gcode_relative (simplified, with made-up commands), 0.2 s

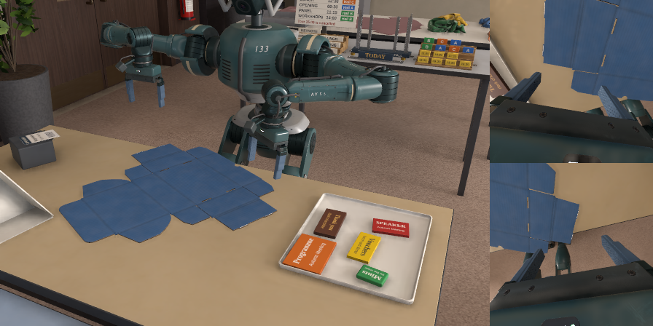R 319 -268 186, 0 0 -100, 0 -100 0, 110. L 448 218 110, 6 -10 -99, -48 -87 6, 110. Base. Camera 1531 695 709, -80 -40 -45, -44 90 -1

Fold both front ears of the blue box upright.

T2 G91 G1 X-10.7 Y7.2 Z0.3 A1.3 B2.8 C2.2 S110.0
